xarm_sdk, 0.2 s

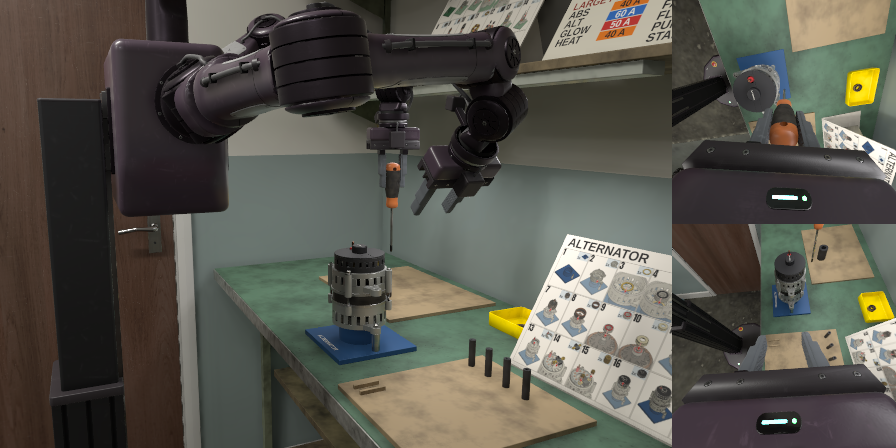R 428 -276 365, 1 71 -71, 100 -1 0, 50. L 542 61 369, 0 0 -100, 97 -26 0, 32. Base. Camera -93 -1051 494, 40 90 -17, 91 -41 0
right.set_servo_cartesian([427.7, -276.4, 365.2, 180.0, -45.0, 89.6])
right.set_gripper_position(385)
left.set_servo_cartesian([542.1, 60.7, 369.0, -179.9, -0.1, 75.1])
left.set_gripper_position(248)
base.move(0.0, 0.0, 0.0)

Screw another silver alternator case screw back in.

right.set_servo_cartesian([427.1, -275.7, 365.6, 179.9, -45.0, 89.6])
left.set_servo_cartesian([534.9, 89.3, 369.4, -180.3, -0.4, 101.6])
left.set_gripper_position(179)
base.move(-0.1, -0.2, 0.0)
